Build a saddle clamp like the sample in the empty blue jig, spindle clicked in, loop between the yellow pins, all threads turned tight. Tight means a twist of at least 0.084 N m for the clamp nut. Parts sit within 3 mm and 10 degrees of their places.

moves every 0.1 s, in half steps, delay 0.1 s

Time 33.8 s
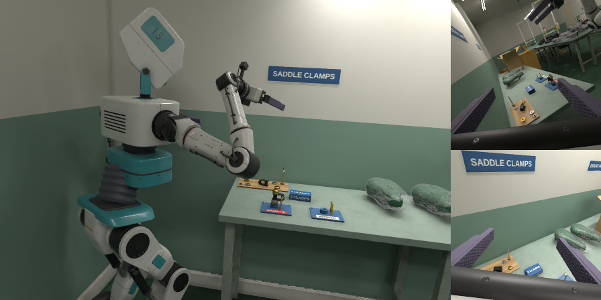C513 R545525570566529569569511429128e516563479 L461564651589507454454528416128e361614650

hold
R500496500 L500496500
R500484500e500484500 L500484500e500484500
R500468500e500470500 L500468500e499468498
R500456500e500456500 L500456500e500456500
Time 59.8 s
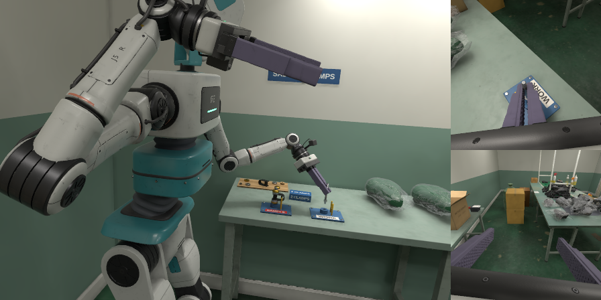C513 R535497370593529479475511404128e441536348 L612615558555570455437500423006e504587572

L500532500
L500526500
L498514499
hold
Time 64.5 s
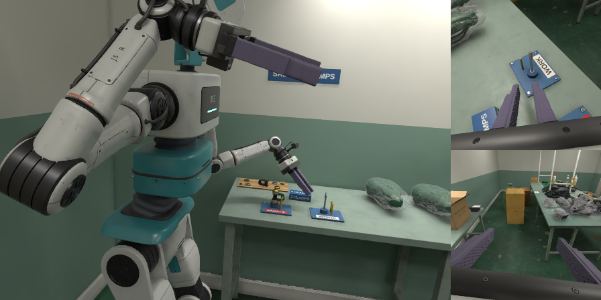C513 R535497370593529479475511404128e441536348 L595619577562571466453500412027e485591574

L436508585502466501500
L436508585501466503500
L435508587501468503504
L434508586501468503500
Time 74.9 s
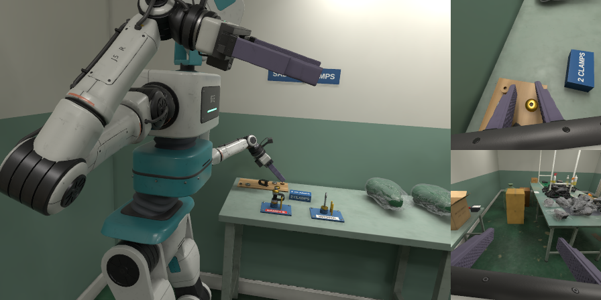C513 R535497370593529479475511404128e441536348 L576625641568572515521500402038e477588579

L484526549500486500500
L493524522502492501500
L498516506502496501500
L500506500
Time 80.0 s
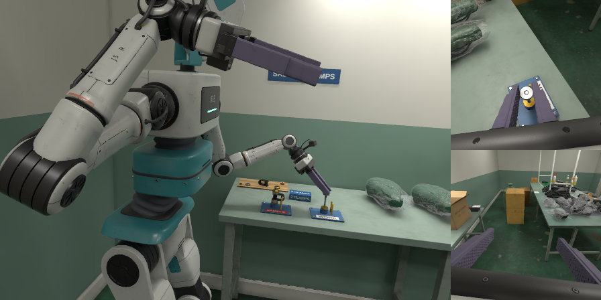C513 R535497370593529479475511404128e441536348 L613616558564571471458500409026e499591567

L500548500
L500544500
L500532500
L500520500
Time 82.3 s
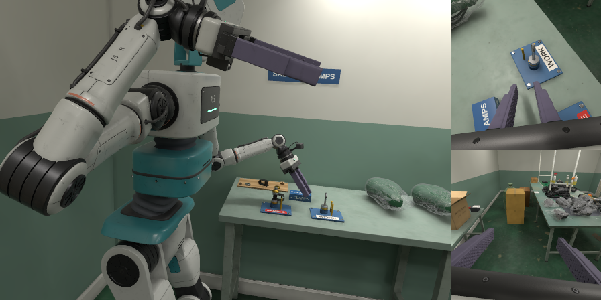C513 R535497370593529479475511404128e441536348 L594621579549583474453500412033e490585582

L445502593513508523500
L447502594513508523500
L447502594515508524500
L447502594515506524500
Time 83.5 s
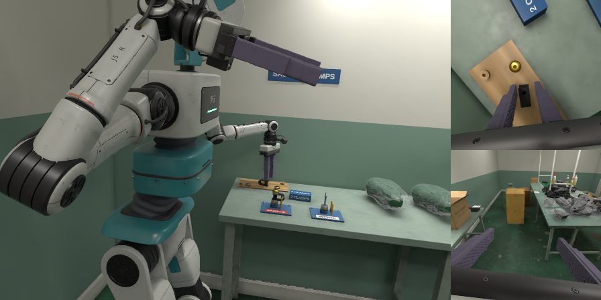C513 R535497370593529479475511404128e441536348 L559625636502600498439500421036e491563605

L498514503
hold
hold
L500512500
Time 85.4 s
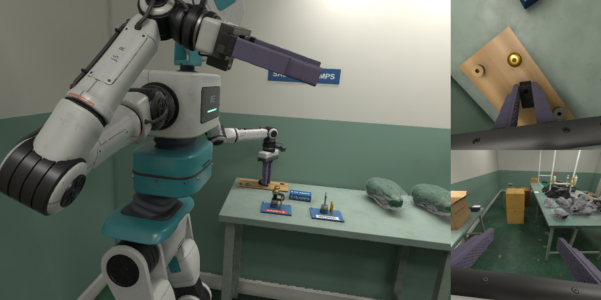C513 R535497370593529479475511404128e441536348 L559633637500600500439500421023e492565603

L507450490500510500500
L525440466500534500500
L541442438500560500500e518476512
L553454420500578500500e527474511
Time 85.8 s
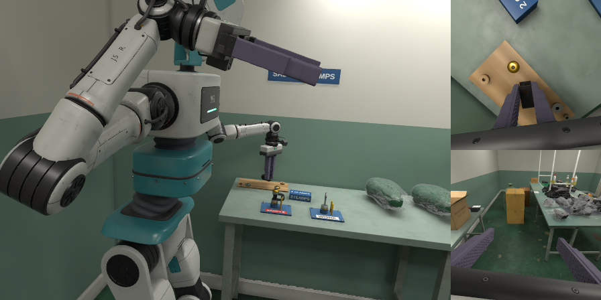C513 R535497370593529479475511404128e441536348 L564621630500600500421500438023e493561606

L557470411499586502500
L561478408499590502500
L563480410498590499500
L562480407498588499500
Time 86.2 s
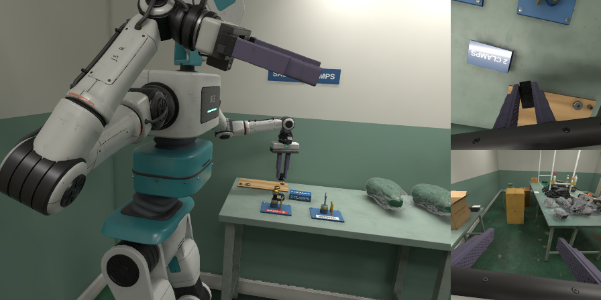C513 R535497370593529479475511404128e441536348 L577616610499600501400499501023e503557605

L561480408498588499500
L561480408498590499500
L561480408498590499500
L563478410498588499500
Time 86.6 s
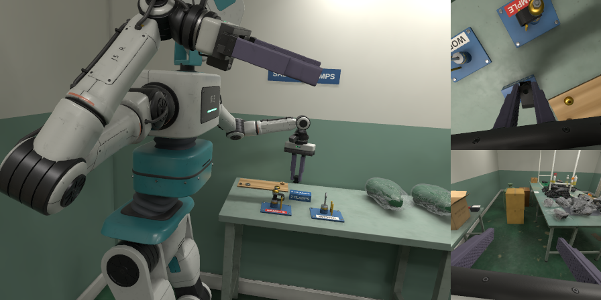C513 R535497370593529479475511404128e441536348 L591611588500600500428499569023e517557598

L563480410498588499500
L561480408500590500500
L560480410500588500500
L555486417498582499500
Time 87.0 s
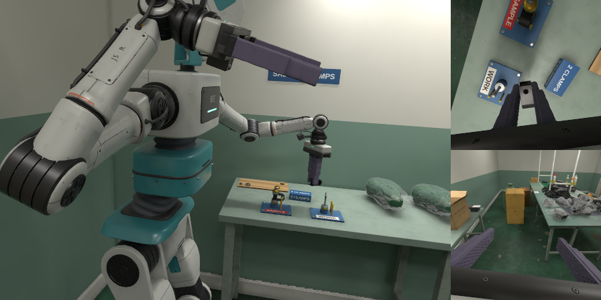C513 R535497370593529479475511404128e441536348 L605606568499600500486500599023e532555586

L548494428499570497500
L532504452499546497500
L517512475500524500500
L506512492500510500500
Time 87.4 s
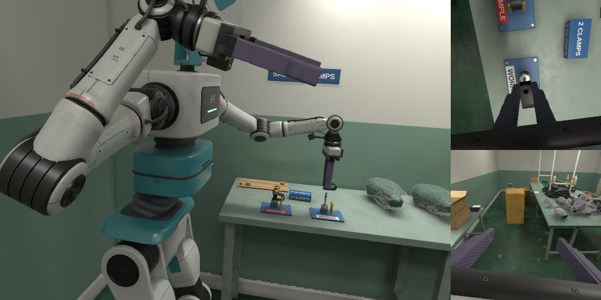C513 R535497370593529479475511404128e441536348 L610607559499600500516500599023e539553578

hold
L501500503
hold
hold
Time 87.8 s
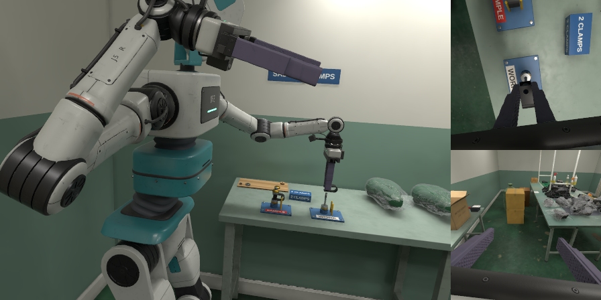C513 R535497370593529479475511404128e441536348 L611608559500600500517500599023e539553578

L500508500
L499516502
L497524501
L500526500
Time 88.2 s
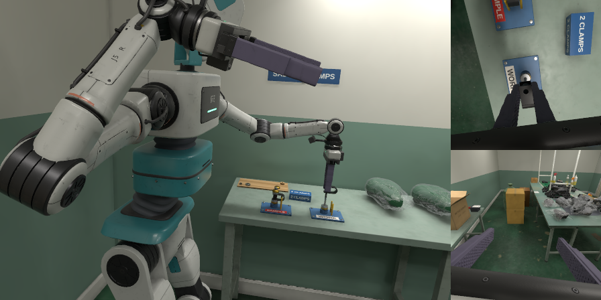C513 R535497370593529479475511404128e441536348 L611611559500600500517500599023e539555577

L500536500
L500542500
L500544500
L500540500
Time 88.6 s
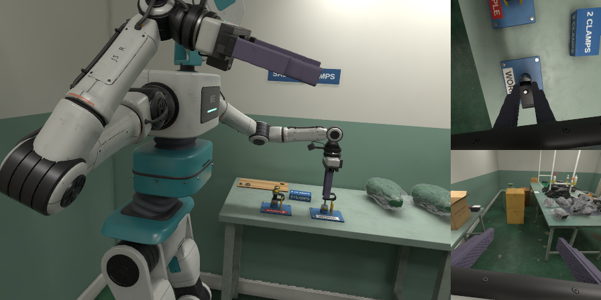C513 R535497370593529479475511404128e441536348 L611621559500600500517500599023e538557576

L500528500
L500516500
L500508500
hold
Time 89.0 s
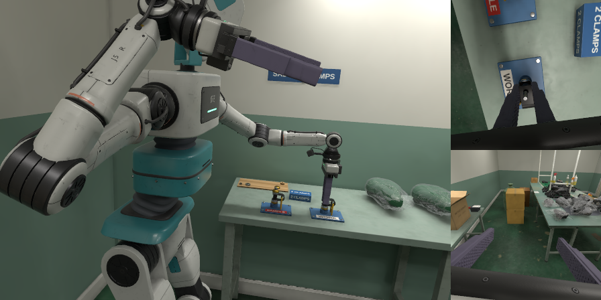C513 R535497370593529479475511404128e441536348 L611624559500600500517500599023e537559575

hold
L500500500500500500510
L500500500500500500507
hold
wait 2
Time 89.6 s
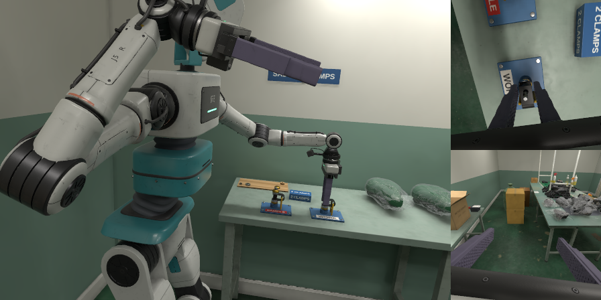C513 R535497370593529479475511404128e441536348 L611624559500600500517500599032e537559575

hold
hold
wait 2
L500476500
L499448502500496500500
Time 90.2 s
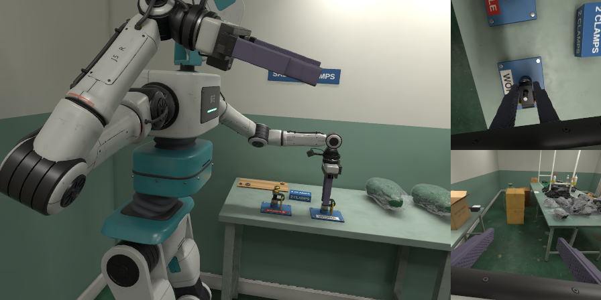C513 R535497370593529479475511404128e441536348 L611620559500600500517500599030e538558576

L489422512500482500500
L475414524500464500500
L458438542500440500500
L442474558499420502503
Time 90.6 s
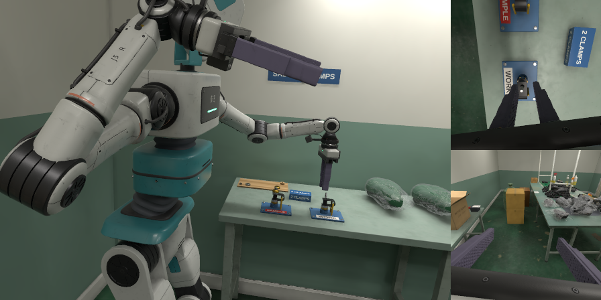C513 R535497370593529479475511404128e441536348 L605606565501600501490499599030e534556583

L438502564499410502500e439506563
L436516563499408502500e434494567
L436522563499408502500e431496560
L436522563499408502500
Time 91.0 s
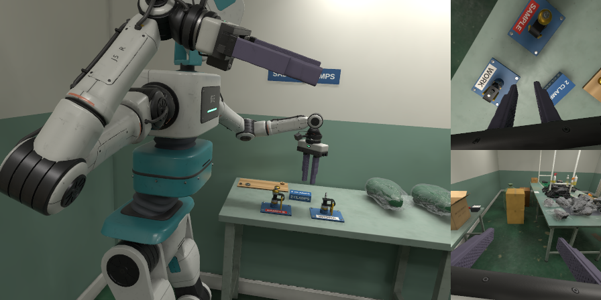C513 R535497370593529479475511404128e441536348 L592608579500600500429500571033e520556597

L436522563500408500500
L436520563500408500500
L435522565499408502500
L436522563499408502503
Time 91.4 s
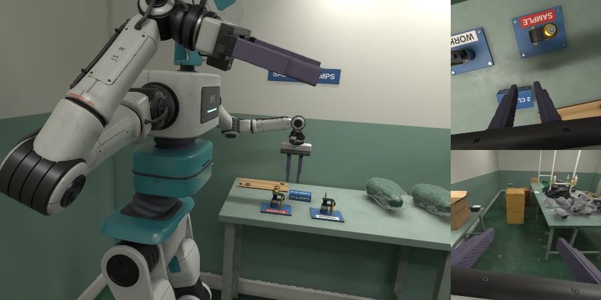C513 R535497370593529479475511404128e441536348 L578613592501600500400501509033e504556606

L436522563501408503500
L436522563499410502500
L436522563496410499500
L440522561493410496500
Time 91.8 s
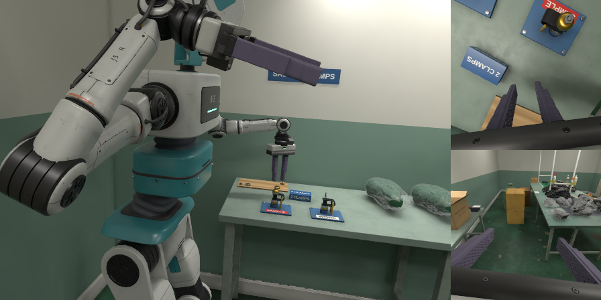C513 R535497370593529479475511404128e441536348 L564618606501600498417500444036e489560607

L446520560489410488500
L450520558487412479500
L451518559489414473500
L455516561492418466503
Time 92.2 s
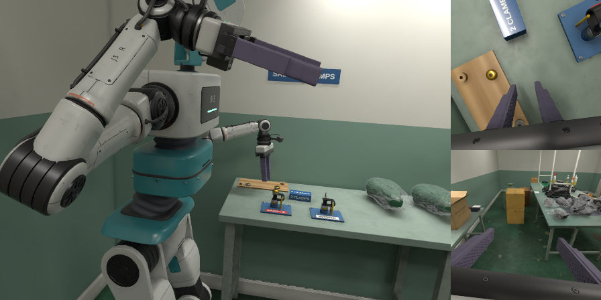C513 R535497370593529479475511404128e441536348 L553622619519598494470500405036e471572598

L451516563496420459500
L446516563501422455500
L448520557508430459500
L456524548511442466500e478556375
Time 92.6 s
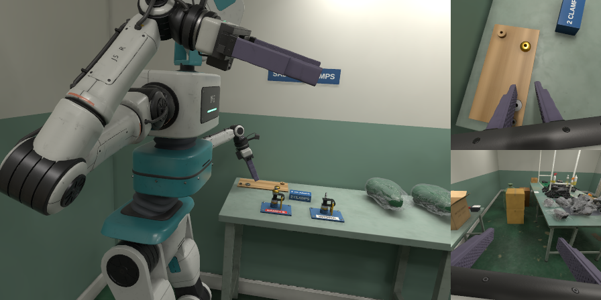C513 R535497370593529479475511404128e441536348 L541625632548587513528500404039e454585576

L474528528509462479500e513548398
L488528511506482492500e527532434
L498518503e520516470
hold
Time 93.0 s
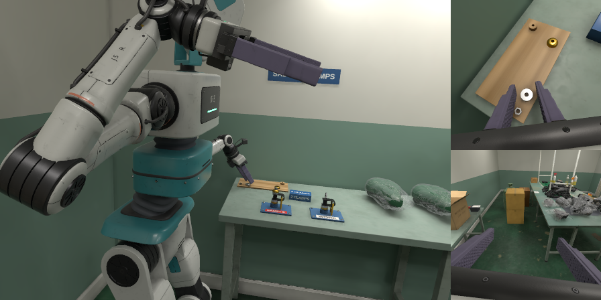C513 R535497370593529479475511404128e441536348 L537630637553581526545500411039e457592560

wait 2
L501500498500500500500
hold
L500504500
L499510502
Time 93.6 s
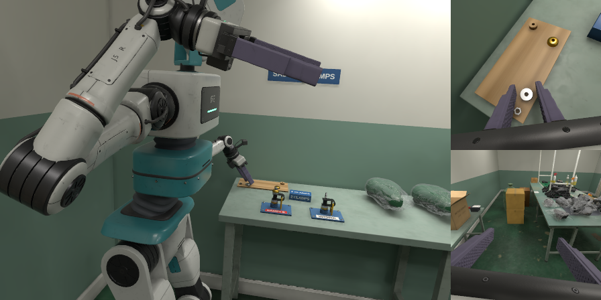C513 R535497370593529479475511404128e441536348 L537631636553581526545500411039e458593560

L499514502
L500512500
L500508500
hold
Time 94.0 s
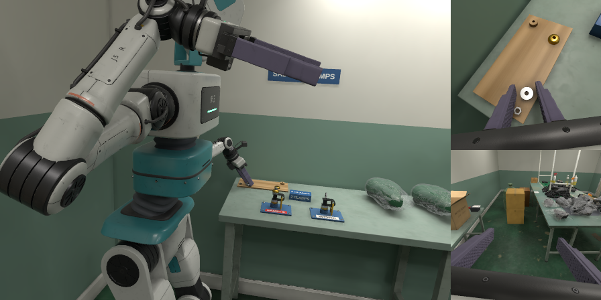C513 R535497370593529479475511404128e441536348 L537633637553581526545500411039e458593560

L500500500
L500500500500500500461
hold
hold
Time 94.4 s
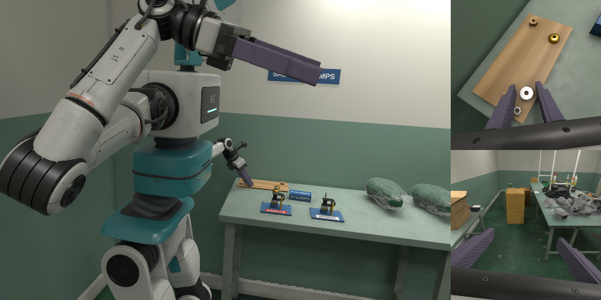C513 R535497370593529479475511404128e441536348 L537633637553581526545500411026e458593559

hold
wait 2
L507480493500504500500
L519460482500508500500
L542456458500516500500
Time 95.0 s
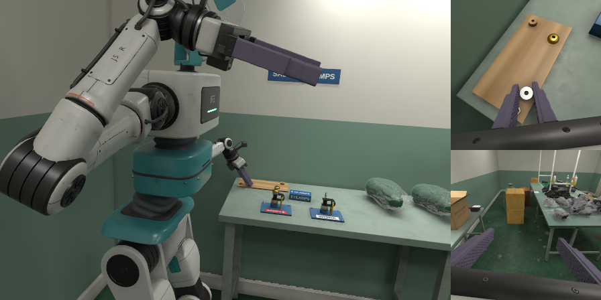C513 R535497370593529479475511404128e441536348 L538631635553581525543500410026e458593561

L563462434500522500500
L575468423500524500500e521502509
L576474421498526499500
L576478421498526499500e546510499
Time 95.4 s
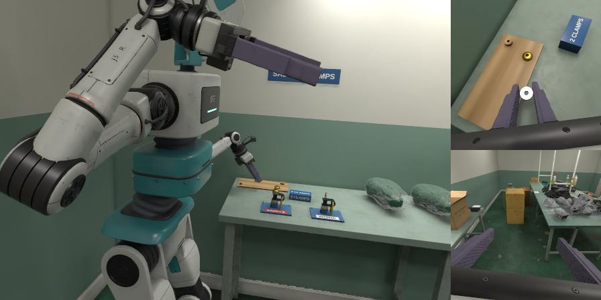C513 R535497370593529479475511404128e441536348 L552623621556581517528501404026e463593562

L576478421498526499500e561514488
L578476419500526500500
L576478421500526500500
L575478423500526500500
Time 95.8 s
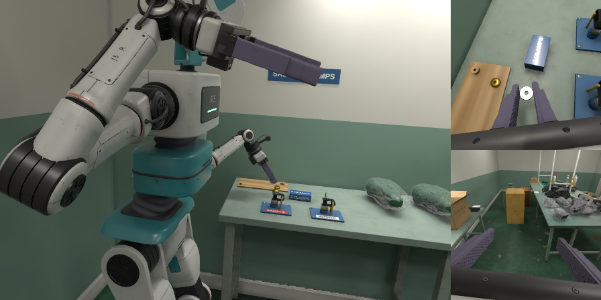C513 R535497370593529479475511404128e441536348 L569618604558581506509500400026e475595561

L576478421498526499500
L576478421498524499500e557496512
L576478421498524499500e559492513
L574476422500526500500
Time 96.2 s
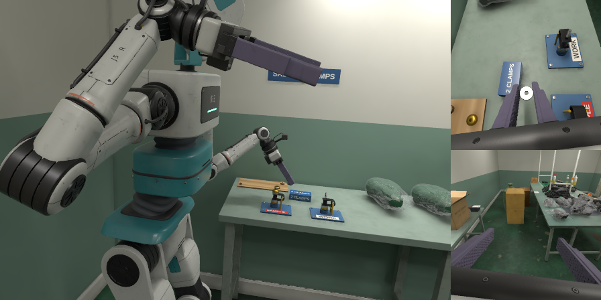C513 R535498370593529479475511404128e441536348 L585613587558581494490500400026e488594564

L574476422500526500500
L575478420498526499500
L575478423499524497500
L568484430499522497500
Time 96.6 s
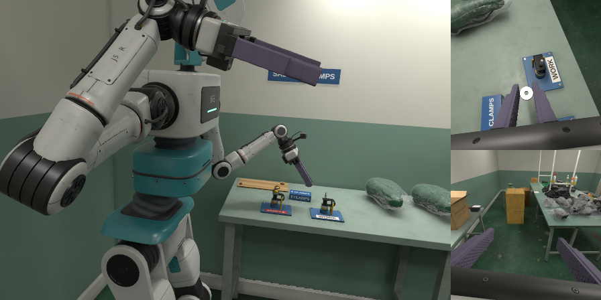C513 R535497370593529479475511404128e441536348 L604608567556581482469500405026e504591563

L556492441500520500500
L535502461500516500500
L518512481498508499500
L507510493498504499500
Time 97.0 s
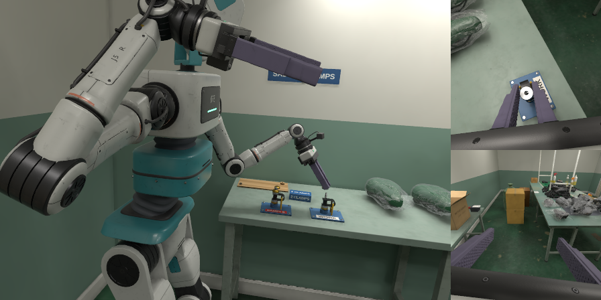C513 R535497370593529479475511404128e441536348 L612608559553581476459500409026e511588562

hold
L500500500
hold
L500502500
L500508500e492502504
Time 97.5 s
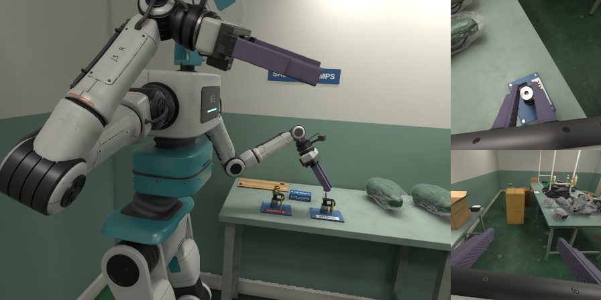C513 R535497370593529479475511404128e441536348 L613609558553581475458500409026e511588562

L498516499e489504505
L499520502
L500520500
L500524500
